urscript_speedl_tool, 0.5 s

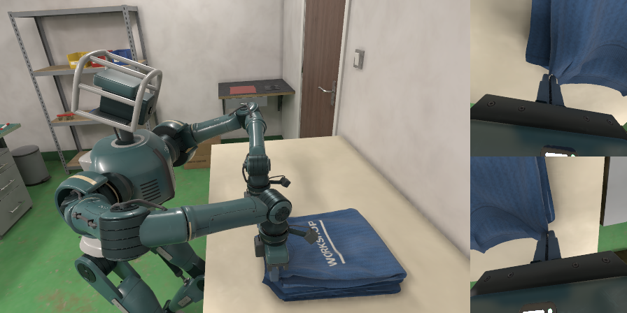R 65 586 514, 0 100 0, 5 0 -100, 2. L 47 596 726, 1 100 1, 4 1 -100, 2. Base. Camera 1467, -2 44 90, 100 6 0

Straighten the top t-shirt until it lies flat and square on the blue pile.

speedl(in_tool([-0.001, -0.003, -0.012, 0.00, 0.00, 0.00]), a=5) # right
rq_move(255) # right
speedl(in_tool([-0.002, -0.005, -0.028, 0.00, 0.00, 0.00]), a=5) # left
rq_move(255) # left
set_base([0.000, 0.000, 0.000])
